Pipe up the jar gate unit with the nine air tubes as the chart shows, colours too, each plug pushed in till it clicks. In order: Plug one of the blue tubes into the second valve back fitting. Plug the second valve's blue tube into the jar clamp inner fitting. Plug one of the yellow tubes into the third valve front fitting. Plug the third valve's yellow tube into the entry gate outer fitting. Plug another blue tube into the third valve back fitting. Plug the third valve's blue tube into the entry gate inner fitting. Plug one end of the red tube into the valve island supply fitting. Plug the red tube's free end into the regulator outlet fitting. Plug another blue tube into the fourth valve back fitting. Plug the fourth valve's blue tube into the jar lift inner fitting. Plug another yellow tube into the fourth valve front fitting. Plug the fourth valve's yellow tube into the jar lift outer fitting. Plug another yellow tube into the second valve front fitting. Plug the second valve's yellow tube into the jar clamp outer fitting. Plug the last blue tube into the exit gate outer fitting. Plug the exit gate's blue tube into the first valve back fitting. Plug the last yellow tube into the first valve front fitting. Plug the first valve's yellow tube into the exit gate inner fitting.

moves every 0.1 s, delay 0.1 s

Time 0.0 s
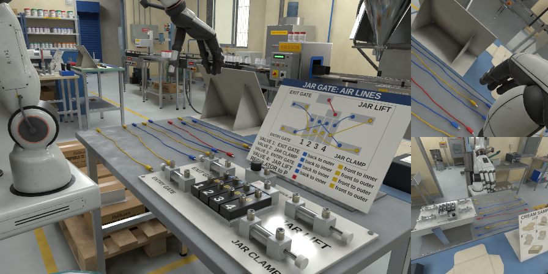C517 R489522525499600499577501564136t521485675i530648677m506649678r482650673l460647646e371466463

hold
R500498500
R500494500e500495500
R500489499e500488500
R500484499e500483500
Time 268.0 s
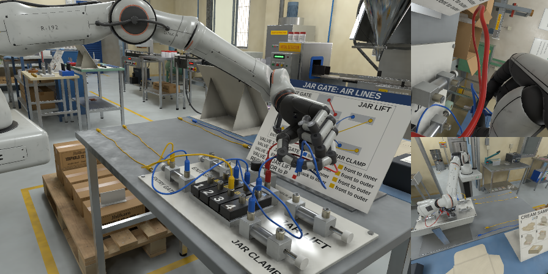C517 R550561413456546423587500450000t525552655i526578657m509564589r486561579l469559572e456487450

Rt501512495i502488494m500501498
Rt501511495m500500499r500501499
Rm500500501l501500501
hold
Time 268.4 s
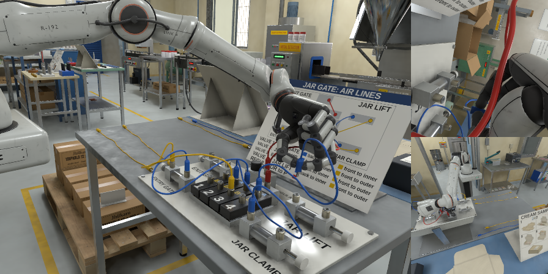C517 R550561413456546423587500451000t525551655i527578657m509565587r486562578l468560571e456487450

Ri501489494r500500501l501499501
hold
hold
hold
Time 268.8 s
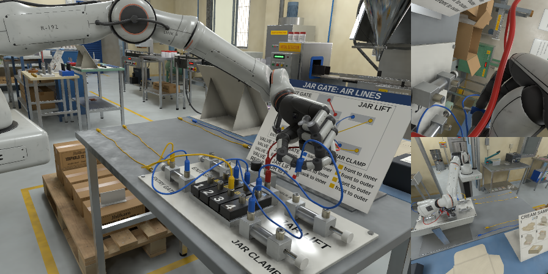C517 R550561413456546423587500451000t524551655i526578657m509565588r486562579l469559572e456487450

hold
hold
R498513500497500497500
R498525499494500495500
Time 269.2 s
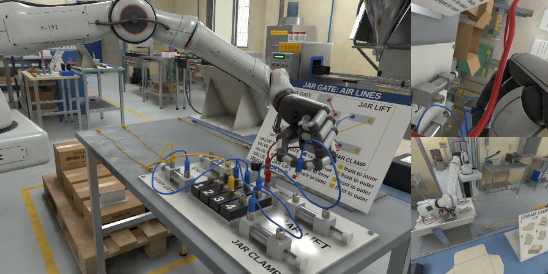C517 R550562413457546422587499451000t524551655i526578657m509565588r486562579l469559572e456487450

R498524499495500497500t502513494i503488494
R498513499t502515492i503486492
R498505499t502518491i503483490
Rt502517491
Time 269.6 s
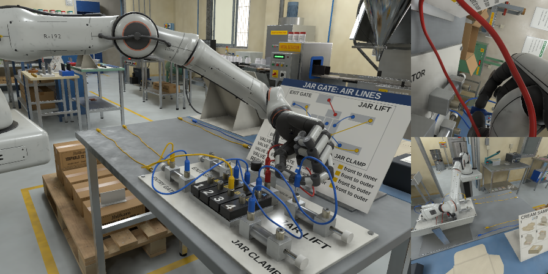C517 R550570413458543420587493451000t524552655i527578657m509565588r486562579l469559572e457495451

R499500500t502513494i502488494m500500499r499500499l500501499
Rt502512494i502489494
Rm500499500l501500500
Rm500500501
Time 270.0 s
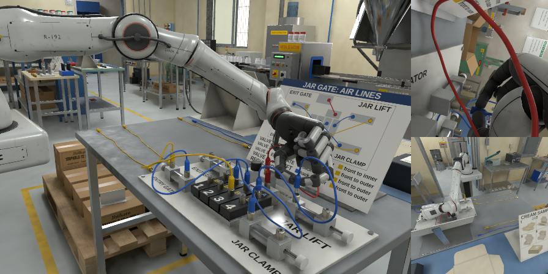C517 R550571413458543420587493451000t524552655i527578657m509564588r485561578l468560571e457496451

R499499500500500499500
hold
hold
hold
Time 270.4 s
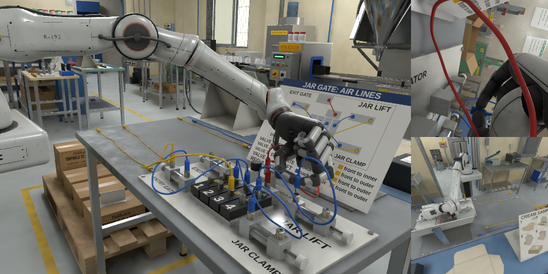C517 R550571413458543420587493451000t524552655i526578657m509564589r485562579l469560572e457496451

hold
hold
R499501499
R499502499
R499502500
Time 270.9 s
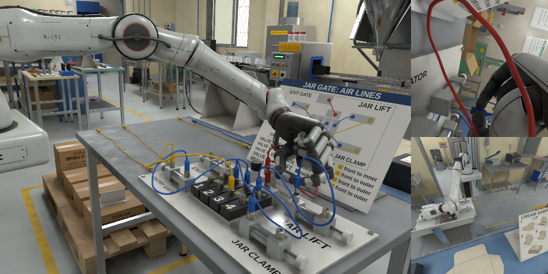C517 R550571413458543420587493451000t524552655i526578657m509564589r485562579l469560572e457496451

R499501500
R499502500
hold
Rt502513494i502487493
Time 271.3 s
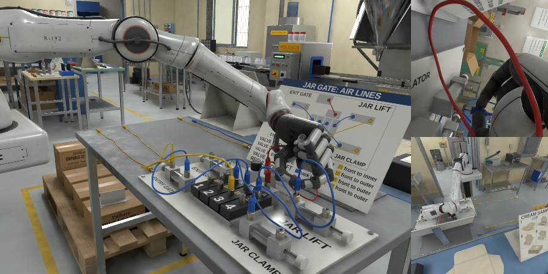C517 R550572413458543420587493451000t524552655i526578657m509564589r485562579l469560572e457498451

Rt503516493i503485492r500500501
Rt503518491i504483490
Rt503520490i503481489
Rt504522488i504479487
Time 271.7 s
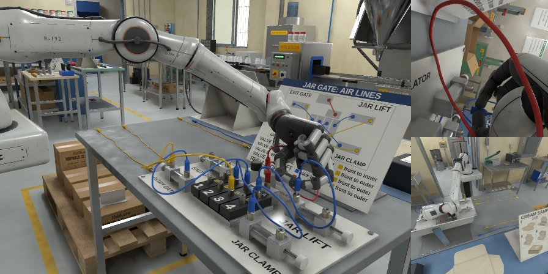C517 R550572413458543420587493451000t524552655i526578657m509564589r485561579l469560572e457498451

Rt504525486i505477485
R498500500
R498501500
R498504500
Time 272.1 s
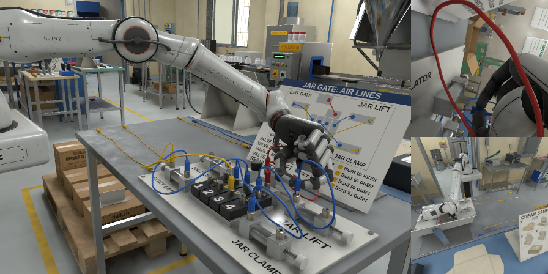C517 R550572413458543420587493451000t524552655i526578657m509564589r485561579l469560572e457498451

R497507500
R497510501
R497510501
R496512501
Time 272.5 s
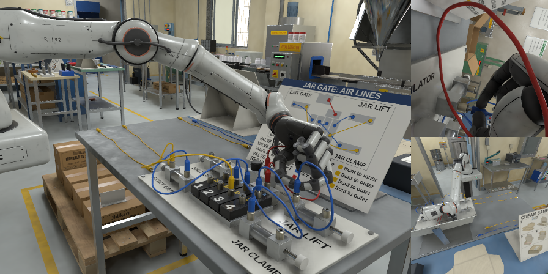C517 R550574413458543420587492451000t523552655i526578657m509564589r485561579l469560572e457499451

R496511500
hold
R497507500
hold
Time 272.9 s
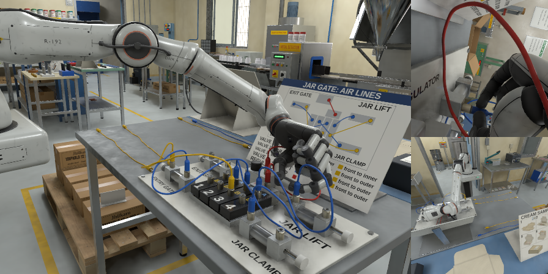C517 R550575413458543420587492451000t523553655i526579657m509564589r485561579l469560572e457500451

hold
hold
hold
R497504500t505523487i505477485m500499501l500500501
R498502501500500500500t504514492i503487491m500500503r500498503l501499502
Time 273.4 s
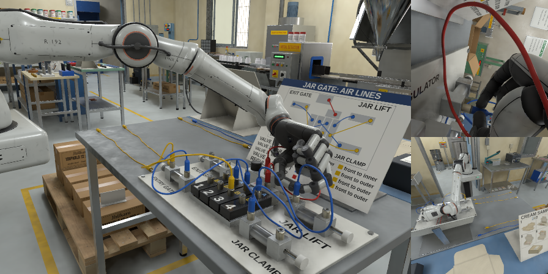C517 R550575413458543420587492451000t523553655i526579657m509564589r485561580l469560572e457501451

R498500501t502499498i500502497m500499507r501495507l502497507
R499499502t502491501i499511499m499498514r500497512l501497507
R501497504t501490501i498511500
R502493507t501490501r500500506l500499502
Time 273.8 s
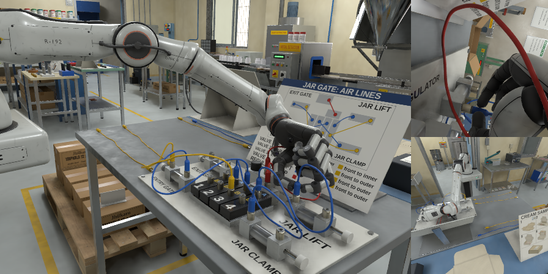C517 R550575414458544420587492450004t524548655i525586656m509562600r486557590l469556579e457500451

R504484511t500494500i499502501m500500503r500500503l500500502
R506474515500499500500l501500502
R505461515500497500500i500499500l501500502
R503451513501495500500t500500499l501500503
